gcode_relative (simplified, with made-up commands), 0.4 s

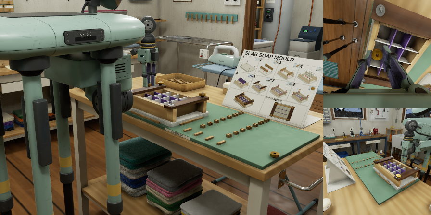R 515 110 997, 0 0 -100, 98 18 0, 27. Base. Camera -531 -917 1354, 71 64 -31, 67 -74 1

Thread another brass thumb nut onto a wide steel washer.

G91 G1 X-3.2 Y71.0 Z-4.9 A0.1 B-0.1 C19.7 S18.8
